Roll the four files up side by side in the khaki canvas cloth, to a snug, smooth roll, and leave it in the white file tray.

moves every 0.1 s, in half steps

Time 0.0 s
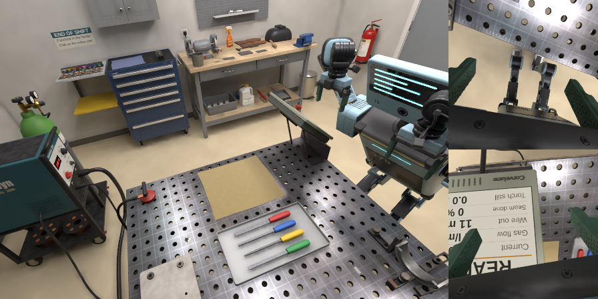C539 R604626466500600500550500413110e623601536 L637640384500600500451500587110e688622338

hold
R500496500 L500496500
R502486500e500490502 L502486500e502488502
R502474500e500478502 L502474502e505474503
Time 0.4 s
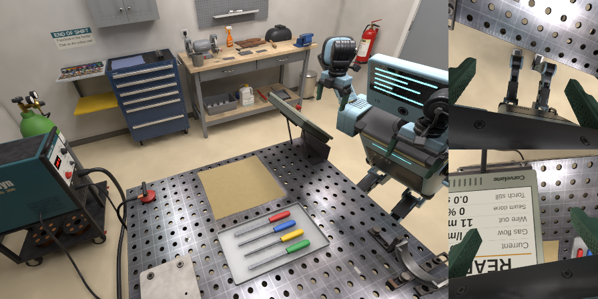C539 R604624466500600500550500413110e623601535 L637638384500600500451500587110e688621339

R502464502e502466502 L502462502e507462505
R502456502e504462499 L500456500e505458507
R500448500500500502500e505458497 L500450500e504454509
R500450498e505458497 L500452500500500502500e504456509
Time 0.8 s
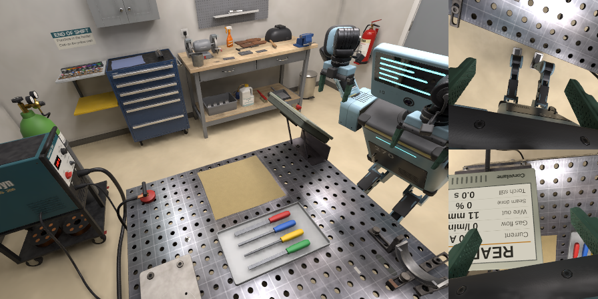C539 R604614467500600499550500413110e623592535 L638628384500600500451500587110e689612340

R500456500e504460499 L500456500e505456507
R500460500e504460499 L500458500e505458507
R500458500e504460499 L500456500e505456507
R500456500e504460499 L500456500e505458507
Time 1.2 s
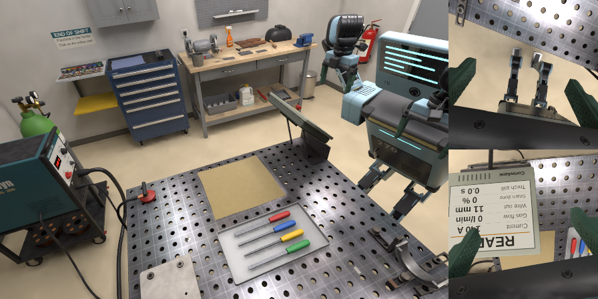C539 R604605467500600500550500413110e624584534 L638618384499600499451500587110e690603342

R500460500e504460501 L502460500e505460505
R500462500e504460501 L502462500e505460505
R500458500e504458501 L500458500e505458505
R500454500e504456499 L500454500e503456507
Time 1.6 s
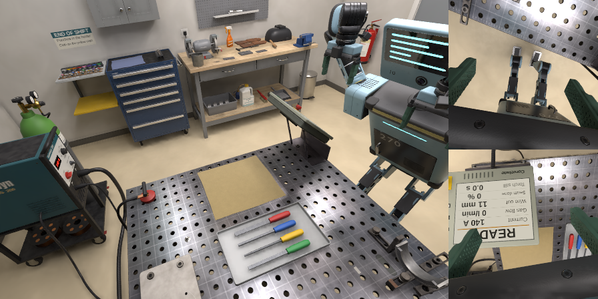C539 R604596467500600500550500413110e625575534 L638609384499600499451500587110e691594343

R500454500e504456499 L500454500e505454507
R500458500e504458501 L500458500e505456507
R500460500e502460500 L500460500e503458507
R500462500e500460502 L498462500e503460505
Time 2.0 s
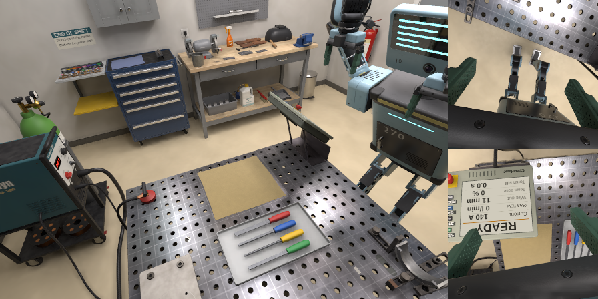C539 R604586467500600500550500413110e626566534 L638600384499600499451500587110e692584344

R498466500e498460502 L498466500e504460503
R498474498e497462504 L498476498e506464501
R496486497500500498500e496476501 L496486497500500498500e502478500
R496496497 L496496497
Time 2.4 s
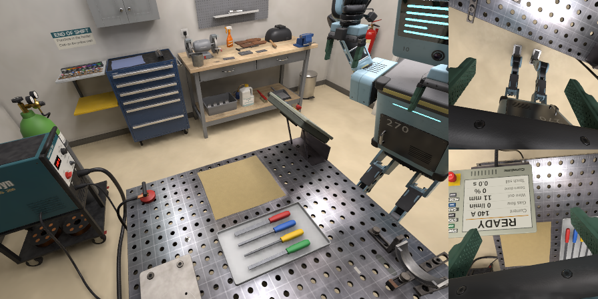C539 R604582466501600500550500413110e625558534 L637596384500600500451500587110e693577344

R496502499
hold
L502496502
hold
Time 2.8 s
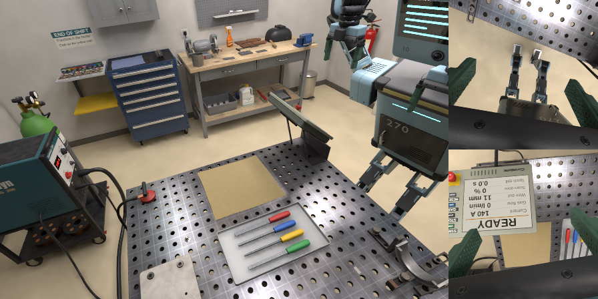C539 R604582466501600500550500413110e625558534 L637596384500600500451500587110e693577344

hold
B499498501
B498495501
L502498502 B497491502
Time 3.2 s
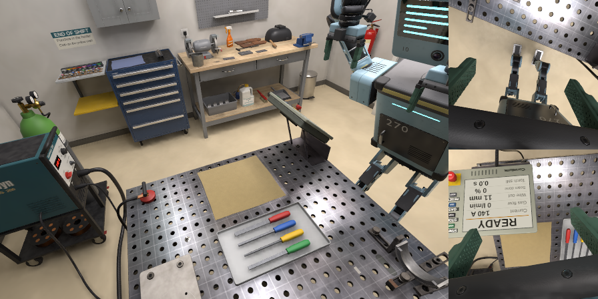C539 R603582467500600500550500413110e625558535 L637596385500600500451500587110e693577345

B496488503
B495485504
B495482504
B494479505
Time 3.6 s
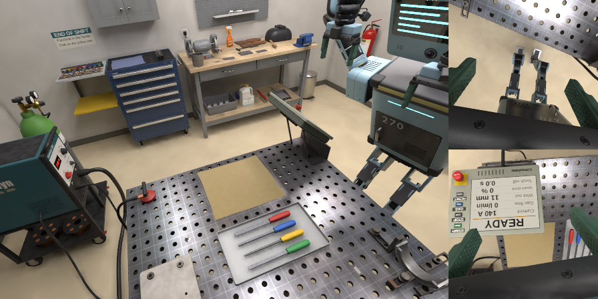C539 R602582473500600500551500414110e623558540 L637596391500600500450500587110e693577351

B492476506
B491474507
B491471507
B490469508
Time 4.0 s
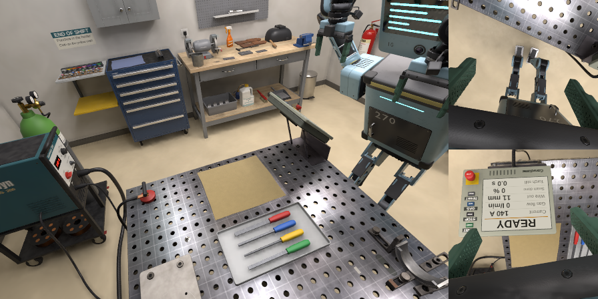C539 R599582483500600500553500415110e619558550 L636596402500600500448500585110e692577363

B489467508
B489466509
B489464509
B488463510
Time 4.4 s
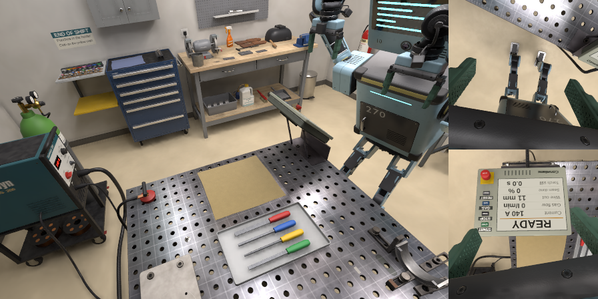C539 R596582495500600500555500416110e613558563 L634596415500600500446500584110e692577377

B488462510
B488461510
B487460510
B487460510
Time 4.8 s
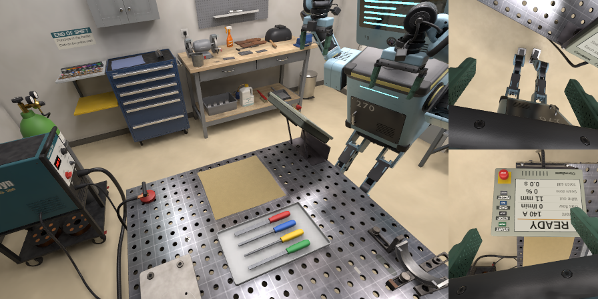C539 R591582509501600500557500418110e607558577 L632596430500600500443500582110e691577394

B487460510
B487460510
B488461509
B488462509
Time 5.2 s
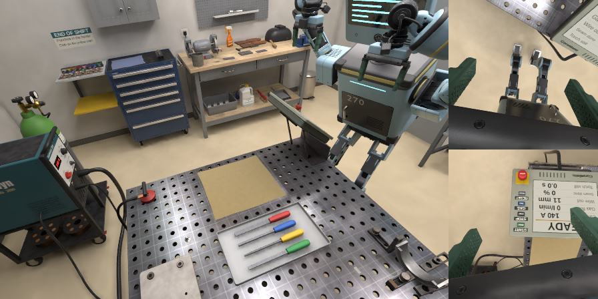C539 R586582524500600500560500420110e600558592 L629596446500600500441500581110e689577411

B488463509
B489465509
B490466509
B490468508
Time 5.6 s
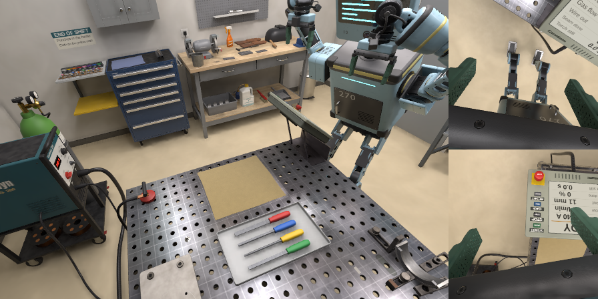C539 R581582535500600500562500421110e593558604 L626596459500600500439500579110e687577426

B490470508
B491473507
B492475506
B493477505
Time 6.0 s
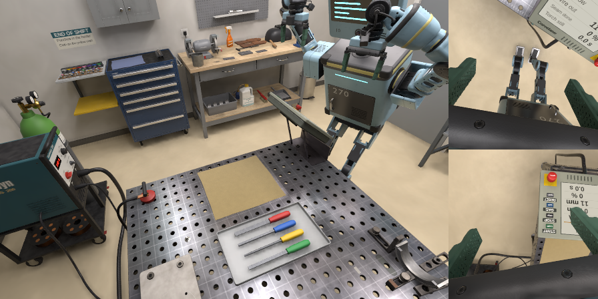C539 R577582545500600500563500423110e588558614 L624596469500600500437500578110e685577438

B493480505
B494484505
B496487504
B497490502
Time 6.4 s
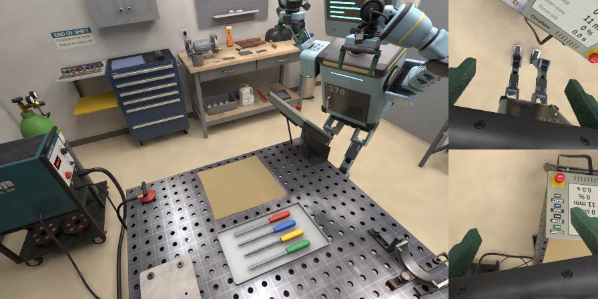C539 R575582550500600500564499423110e584558620 L623596475500600499436500577110e684577446

B498493501
B499496501
hold
B500499501
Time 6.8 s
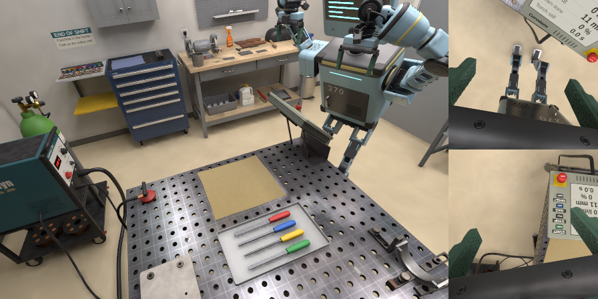C539 R574582551501600500565499424110e583558622 L622596476500600499436501577110e684577447

B500498502
B500496504
B500494505
B500493506
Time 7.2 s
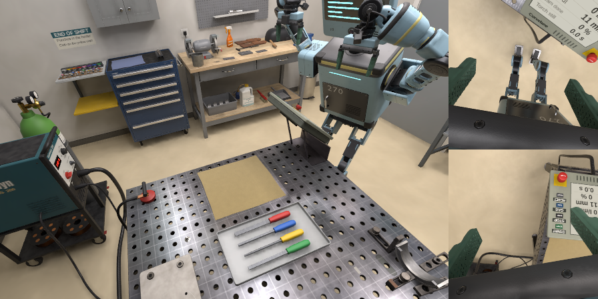C539 R573582551500600500565500424110e582558622 L622596477500600500435500576110e684577449

B500492507
B500491509
B500489510
B500488511
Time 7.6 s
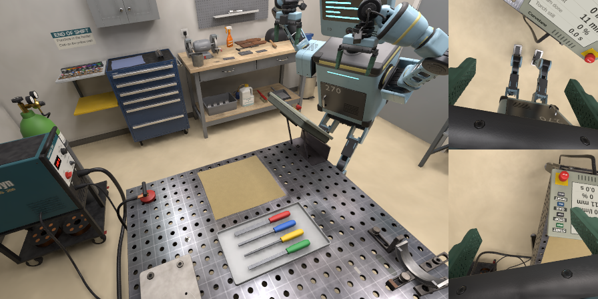C539 R571582551500600500567500426110e578558622 L622596478500600500433500574110e685577452

B500486512
B500485514
B500484515
B500483516
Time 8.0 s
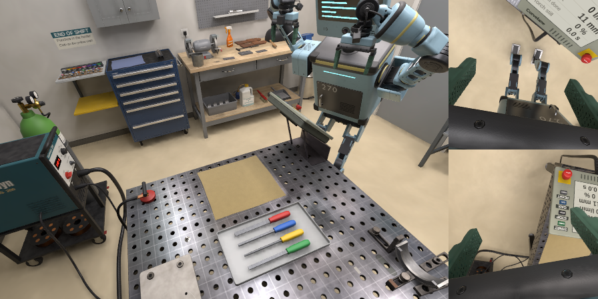C539 R568582552500600500571500429110e571558623 L622596481500600500430500571110e685577457

B500482517
B500481518
B500479519
B500478520
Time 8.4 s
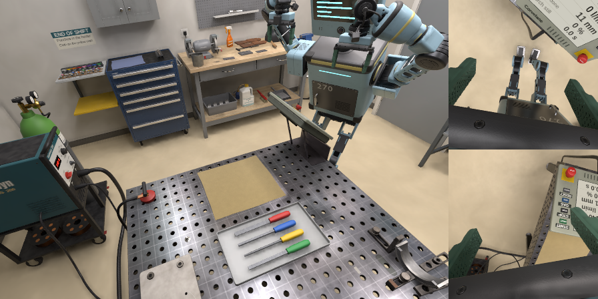C539 R563582552500600500574500433110e563558623 L621596484500600500426500567110e686577464

B500477521
B500475522
B501474524
B501473525
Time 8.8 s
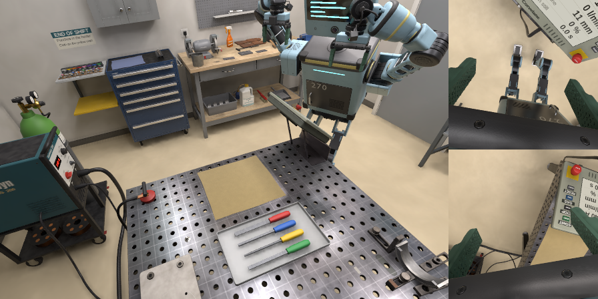C539 R557582552500600500579500438110e553558623 L620596489500600500422500562110e686577472

B501472526
B500472526
B500471527
B500470528
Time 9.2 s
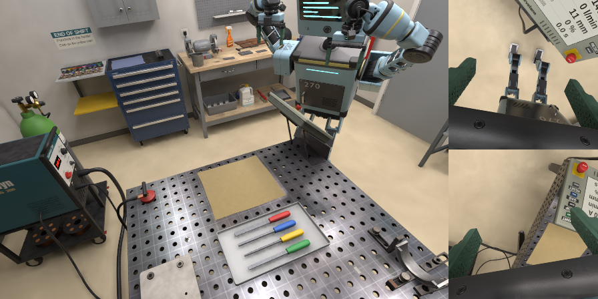C539 R551582552500600500583500445110e541558622 L618596493500600500417500556110e685577482

B501468529
B501468529
B501467531
B501466531
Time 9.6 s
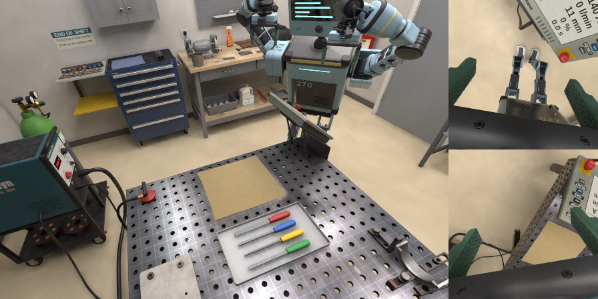C539 R543582551501600500588500453110e527558620 L615596498500600500412500548110e684577493

B501465532
B500464533
B500463534
B501463534
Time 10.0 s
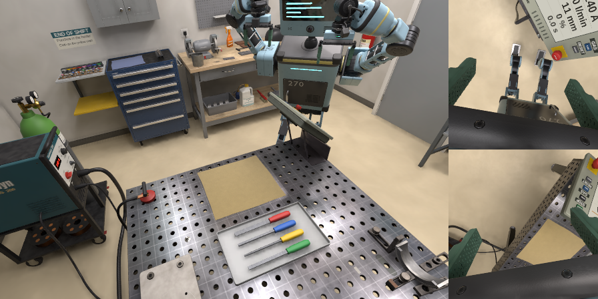C539 R535582549500600500592500462110e512558616 L612596504500600500408500539110e681577505

B501463534
B501462535
B501461536
B501461536
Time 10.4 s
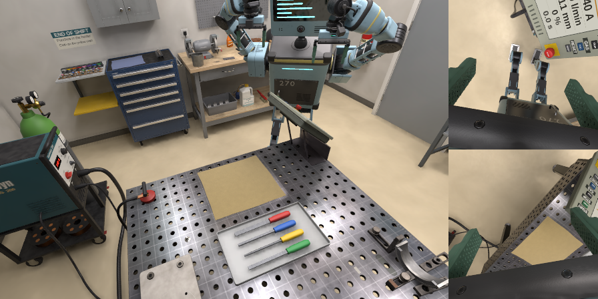C539 R527582546500600500596500472110e497558610 L608596509500600500404500529110e676577518

B501460537
B501460537
B501459537
B501459537
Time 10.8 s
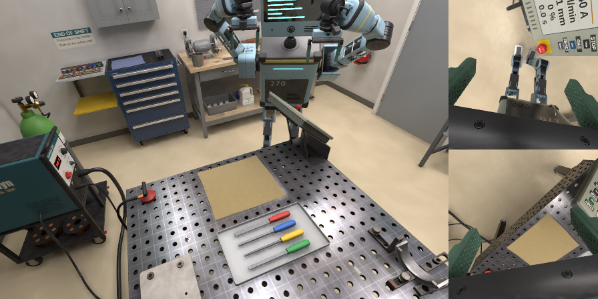C539 R518582542500600500598500482110e482558603 L603596514500600500402500518110e670577530

B501459538
B501459539
B502458539
B502458538
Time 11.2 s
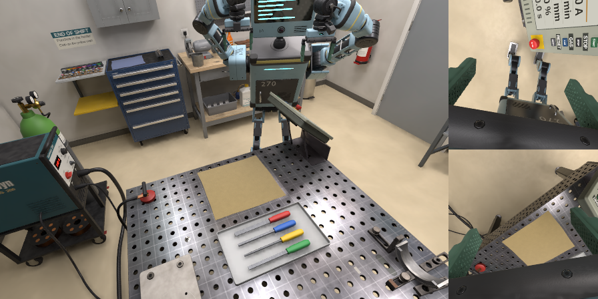C539 R511582536500600500600500494110e467558593 L598596519500600500400500507110e662577542

B501458538
B501458539
B501458539
B501458539
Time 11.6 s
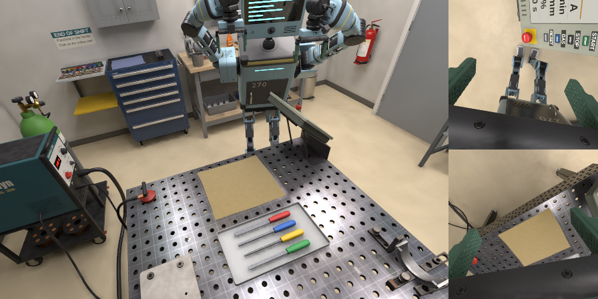C539 R503582530500600500600500506110e453558581 L592596523500600500400500495110e653577554

B501459538
B501459538
B501458538
B501458538
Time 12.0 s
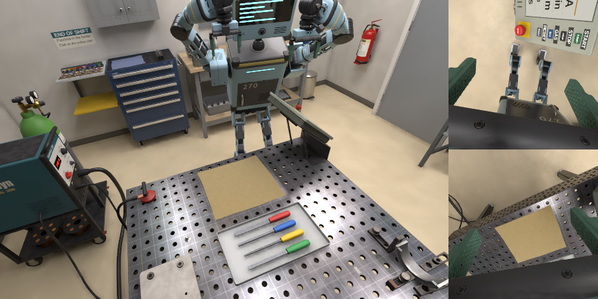C539 R496582523500600500599500517110e441558568 L585596527500600500401500484110e643577564

B501459538
B501459538
B501460537
B501460537
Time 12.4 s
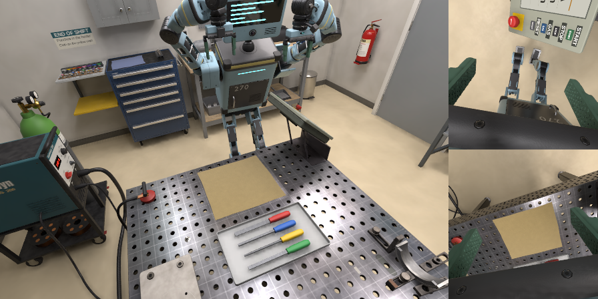C539 R490582516500600500596500528110e431558554 L579596529500600500404500473110e631577573

B501460537
B501461536
B501461535
B501462535
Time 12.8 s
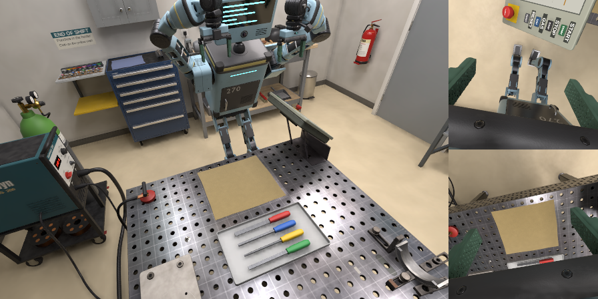C539 R486582508500600500592500538110e422558540 L572596531500600500407500463110e620577580

B501462535
B501463534
B501464533
B501465533
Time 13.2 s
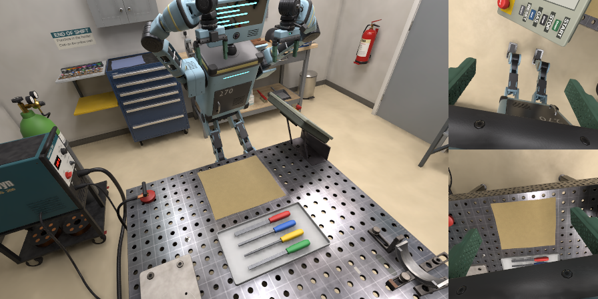C539 R482582500500600500588500547110e416558525 L566596532500600500412500453110e608577585

B501465532
B501466531
B501467530
B500467530
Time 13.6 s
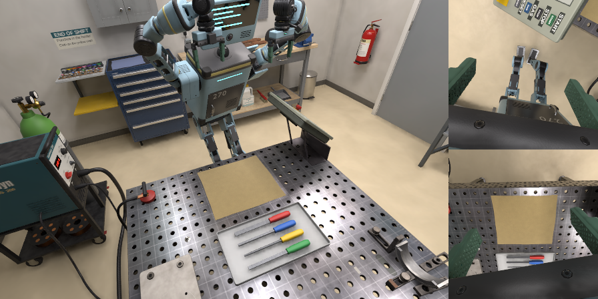C539 R480582492500600500583500555110e411558511 L560596532500600500416500445110e597577589

B500468529
B500470528
B501471528
B501471527
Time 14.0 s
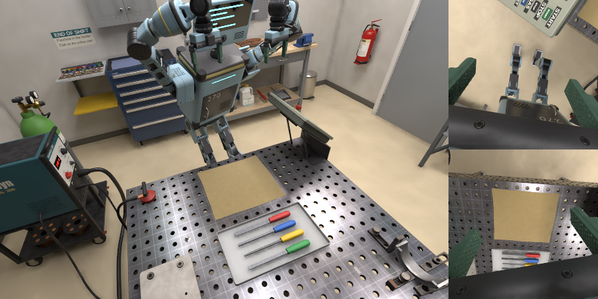C539 R478582486500600500578500562110e408558498 L555596532500600500421500438110e586577592

B501472525
B500473524
B500475524
B500476523
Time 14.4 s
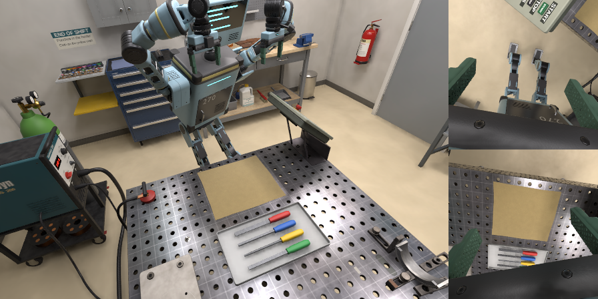C539 R477582480500600501573500568110e406558487 L550596531501600500426500433110e577577594

B500476522
B500478520
B501479519
B501480518
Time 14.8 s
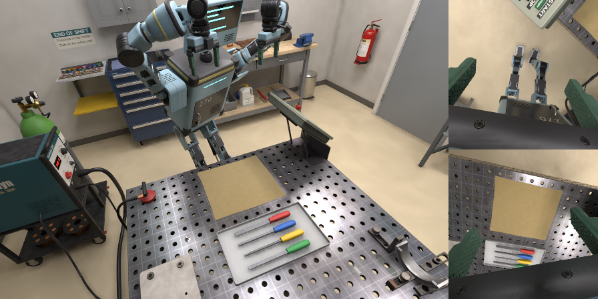C539 R476582475500600501569500572110e405558477 L546596530500600500430500428110e569577595

B500482517
B500483516
B500484515
B500485514
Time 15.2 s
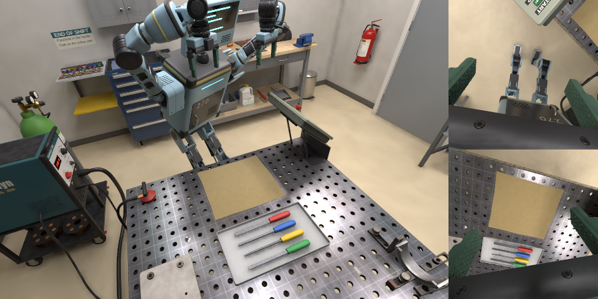C539 R476582471500600500566500575110e405558470 L543596530500600500434500425110e563577595

B500487512
B500488511
B500489510
B500490509
